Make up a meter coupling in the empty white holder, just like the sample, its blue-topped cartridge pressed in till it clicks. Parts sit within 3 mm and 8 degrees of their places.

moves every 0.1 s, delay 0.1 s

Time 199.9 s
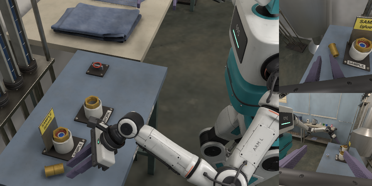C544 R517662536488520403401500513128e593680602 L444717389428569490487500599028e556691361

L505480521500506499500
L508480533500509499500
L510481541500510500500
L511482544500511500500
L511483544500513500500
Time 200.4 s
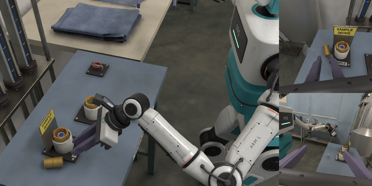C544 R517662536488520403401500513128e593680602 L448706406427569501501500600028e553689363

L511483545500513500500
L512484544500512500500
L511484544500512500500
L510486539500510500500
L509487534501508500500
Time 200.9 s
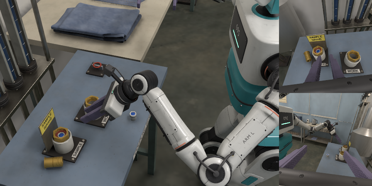C544 R517662536488520403401500513128e593680602 L455697430429569517524501597028e547687369

L507491525501506499500
L504493517500504500500
L502497509500502500500
hold
L500500500
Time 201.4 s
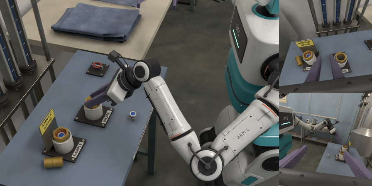C544 R517662536488520403401500513128e593680602 L458693441431569523532500595028e542686374

hold
L499500498500500500520
L493501492501499499500
L486503483502497498500
L478504474502494497500
L472505467503491496500
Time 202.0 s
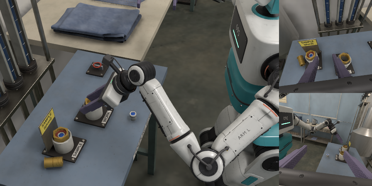C544 R517662536488520403401500513128e593680602 L453694435432570522529498596048e543686373

L469506463504490495500
L468506462504489495500
L469508462504489495500
L470512462504489495500
L472519465504488495500
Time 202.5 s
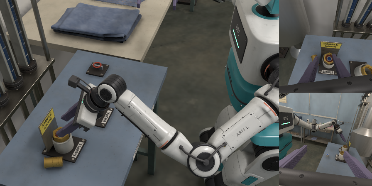C544 R517662536488520403401500513128e593680602 L437697417436575515511489599048e539681374

L475527470504489496500
L482532479503491497500
L490533487503492497500
L495528494502494498500
L498521498501496499500e501509506
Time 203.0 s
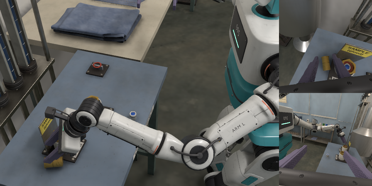C544 R517662536488520403401500513128e593680602 L425714402441580509490481598048e536679379

L500511500
hold
hold
hold
L497506500
L494511501
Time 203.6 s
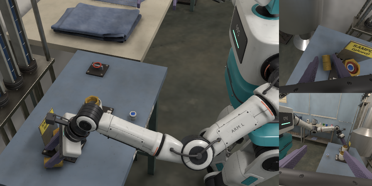C544 R517662536488520403401500513128e593680602 L425718402441580508487481597048e536682380

L491514502
L490515502
L491515502
L492513502
L494509501
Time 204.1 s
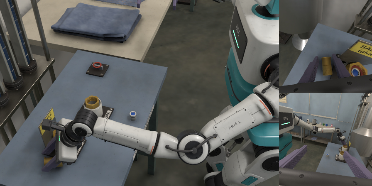C544 R517662536488520403401500513128e593680602 L421725403441580508487481597048e534682385

L497506501
L498504500
hold
hold
L500500500500500500497
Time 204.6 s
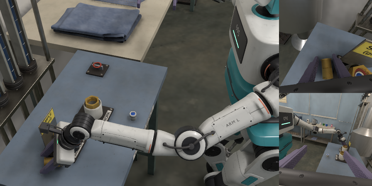C544 R517662536488520403401500513128e593680602 L419729404441580508487481597048e533681388

L500500500500500500496
L500500500
L500500500500500500497
hold
L500500500500500500497
hold
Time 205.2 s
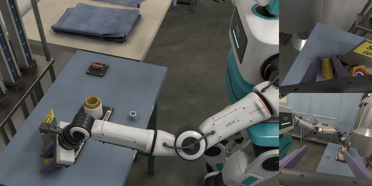C544 R517662536488520403401500513128e593680602 L419729403441580508487481597042e533681388

L500501500500500500497
hold
hold
L500500499499500499500
L501499497497500499500
L502497494494500499500
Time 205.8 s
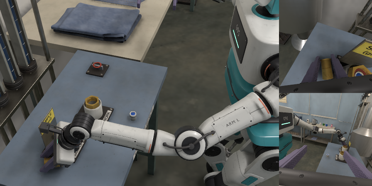C544 R517662536488520403401500513128e593680602 L419729404441580508487481597038e533681388

L504494491492500499500
L505491489491500499500
L507489491492500499500
L510488493493500499500
L513488496495500499500
